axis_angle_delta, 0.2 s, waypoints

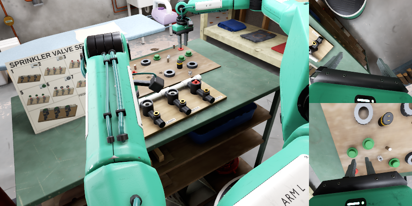R 608 -589 82, 0 1 -100, 62 78 1, 29. L 500 285 240, 0 0 -100, 0 100 0, 110. Base. Camera 255 620 629, 34 -72 -61, -93 -37 -8

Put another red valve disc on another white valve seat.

right position: 3.6 -7.7 -1.0; rotation: -0.06 -0.02 -1.00 5.6
left position: 0.0 0.0 0.0
base: 0.0 0.0 0.0
